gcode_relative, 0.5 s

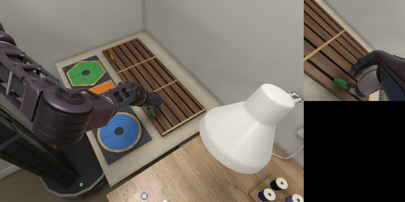R 379 -422 937, 0 0 -100, 97 -26 0, 16, tips 12 25 104, 20 53 105, 6 53 105, -8 34 55, -18 33 50. Base. Camera 78 -711 1567, 42 40 -82, 68 -73 -1

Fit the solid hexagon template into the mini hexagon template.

G91 G1 X0.6 Y-2.9 Z-31.5 A-0.2 B-0.5 C0.0 S3.4
M100 (thumb) 0.1 6.9 0.0
M100 (index) 0.1 -6.4 0.1
M100 (middle) 0.0 -9.2 0.1
